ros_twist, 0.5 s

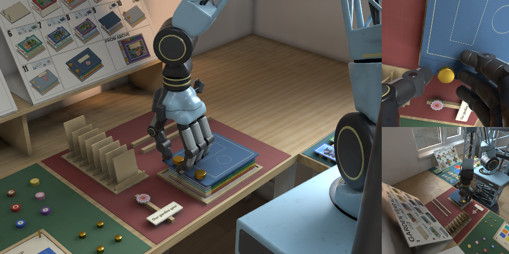R 491 115 72, -1 0 -100, -96 -28 0, 36, tips 0 -31 176, 30 28 178, 0 29 178, -30 29 178. Camera -335 735 747, 68 -54 -50, -62 -78 0

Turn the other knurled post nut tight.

twist: {linear: {x: 0.000, y: 0.000, z: 0.002}, angular: {x: 0.00, y: 0.00, z: -0.16}}
gripper: {position: 0.021}
thumb: {thumb_x: 0.000, thumb_y: 0.013, thumb_z: -0.001}
index: {index_x: 0.000, index_y: -0.014, index_z: 0.000}
middle: {middle_x: 0.000, middle_y: -0.017, middle_z: 0.000}
ring: {ring_x: 0.000, ring_y: -0.022, ring_z: 0.000}
